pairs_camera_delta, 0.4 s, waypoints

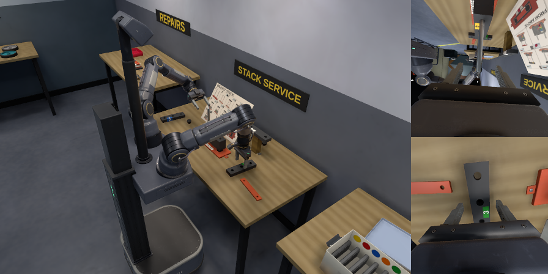R 215 153 1708, 0 81 58, -48 -51 71, 76. L -16 -208 1888, 50 78 -37, 83 -32 45, 76. Base. Camera 1897, 0 -81 -58

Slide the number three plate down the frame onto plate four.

R: position x=-1 y=+39 z=+27 | L: position x=+0 y=+0 z=+0 | base forward=+0 left=+0 turn_left=+0.0
